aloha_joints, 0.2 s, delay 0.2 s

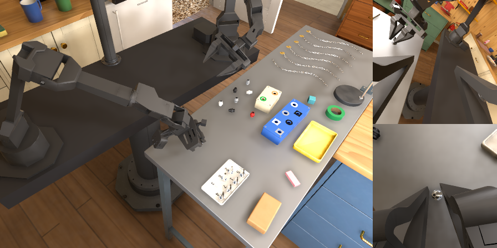R joints 48 30 87 20 32 147, 418 -16 883, 22 51 -83, 92 -40 0, 19. L joints 31 -5 125 79 57 90, 295 136 1027, -9 -90 -42, -94 -6 33, 66. Camera 773 -408 1582, -48 43 -77, 65 76 2
[0.534, -0.079, 2.179, 1.372, 1.001, 1.565, 1.00, 0.840, 0.529, 1.516, 0.347, 0.558, 2.573, 0.28]

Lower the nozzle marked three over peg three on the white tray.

[0.534, -0.079, 2.179, 1.372, 1.001, 1.565, 1.00, 0.840, 0.529, 1.516, 0.347, 0.558, 2.573, 0.16]
